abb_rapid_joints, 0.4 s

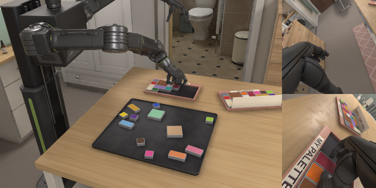R joints 94 1 -119 78 -120 65 -77, 576 55 865, 0 0 -100, 98 -18 0, 21, tips 14 16 90, 14 61 92, 5 38 53, -8 35 47, -18 35 43. L joints 125 69 -112 105 77 -72 49, 539 359 1091, 0 0 -100, -98 -20 0, 81, tips 13 10 103, 18 -89 104, 3 -90 105, -11 -90 102, -24 -88 86. Torso joints 700. Base. Camera 704 -1089 1496, -22 83 -50, 97 23 -5
T_ROB_R: MoveAbsJ [94.4,0.5,-118.7,78.4,-120.2,65.4,-77.1], vmax, fine, tool0;
T_ROB_R: g_MoveTo 20.5;
T_ROB_R: Set_thumb [14.1,16.2,90.1];
T_ROB_R: Set_index [13.9,61.1,91.7];
T_ROB_R: Set_middle [5.3,37.6,53.0];
T_ROB_R: Set_ring [-8.0,35.0,47.4];
T_ROB_R: Set_little [-18.2,34.9,42.9];
T_ROB_L: MoveAbsJ [124.8,69.2,-112.4,105.2,76.6,-71.7,48.9], vmax, fine, tool0;
T_ROB_L: g_MoveTo 80.6;
T_ROB_L: Set_thumb [12.7,10.3,103.3];
T_ROB_L: Set_index [17.7,-89.0,104.3];
T_ROB_L: Set_middle [3.3,-89.5,105.2];
T_ROB_L: Set_ring [-10.5,-90.1,102.1];
T_ROB_L: Set_little [-23.7,-87.9,85.7];
Set_torso [700.1];
Set_base [0.0,0.0,0.0];

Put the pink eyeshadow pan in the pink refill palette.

T_ROB_R: MoveAbsJ [99.4,7.6,-117.9,87.1,-119.2,66.0,-78.5], vmax, fine, tool0;
T_ROB_R: g_MoveTo 19.0;
T_ROB_R: Set_thumb [14.1,17.9,90.4];
T_ROB_R: Set_index [14.0,60.6,91.5];
T_ROB_R: Set_middle [5.3,37.6,58.1];
T_ROB_R: Set_ring [-8.0,34.0,52.5];
T_ROB_R: Set_little [-18.3,32.9,48.1];
T_ROB_L: MoveAbsJ [124.8,69.1,-112.4,105.3,76.6,-71.7,49.0], vmax, fine, tool0;
Set_base [-0.2,0.1,0.0];
